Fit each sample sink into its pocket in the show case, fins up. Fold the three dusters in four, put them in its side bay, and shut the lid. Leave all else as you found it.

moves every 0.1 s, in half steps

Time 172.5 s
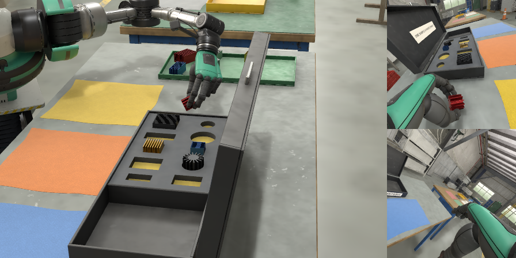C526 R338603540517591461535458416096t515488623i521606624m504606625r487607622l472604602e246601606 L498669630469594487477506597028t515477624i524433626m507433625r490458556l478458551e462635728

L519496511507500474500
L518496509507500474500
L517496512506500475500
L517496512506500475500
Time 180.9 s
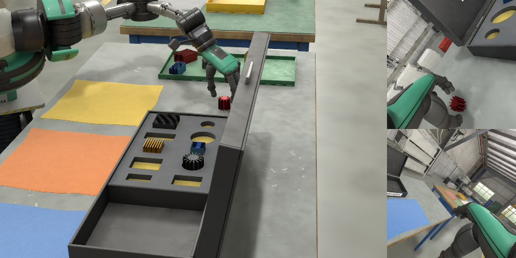C526 R338603540517591461535458416096t515488623i521606624m504606625r487607622l472604602e246601606 L520670640508600506421503561054t514488625i523419626m507419625r490460566l479461560e461630729

L503496501493478508500
L502496499493478508500
L500498500495480507500
L500498500496486506500
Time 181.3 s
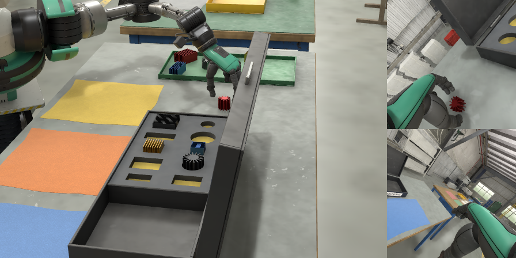C526 R338603540517591461535458416096t515488623i521606624m504606625r487607622l472604602e246601606 L520670640501600501411501546054t514488625i523419626m507419625r490460566l479461560e462631728

L501498502497490504500
L501498502499494503500
hold
L498500501500500500500
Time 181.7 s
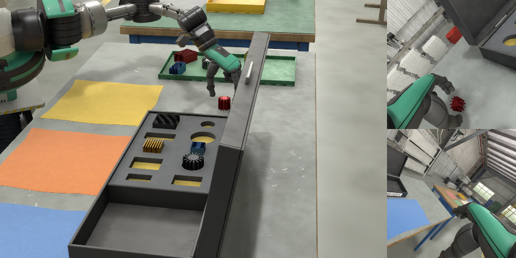C526 R338603540517591461535458416096t515488623i521606624m504606625r487607622l472604602e246601606 L520669640499600500410499543054t514488625i523419626m507419625r490460566l479461560e462631727

hold
hold
L500498500500498500500
hold
L501500502499496498500
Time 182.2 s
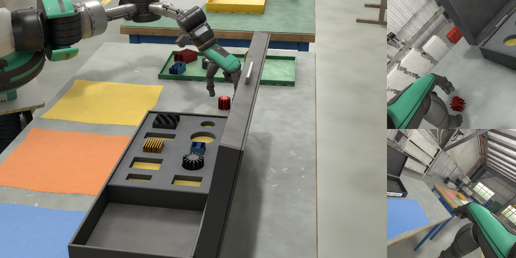C526 R338603540517591461535458416096t515488623i521606624m504606625r487607622l472604602e246601606 L520669640500600500409500542054t514488625i523419626m507419625r490460566l479461560e462631727

L502500504499494498500
L502504504500494500500
L501508502500496500500
L501512502
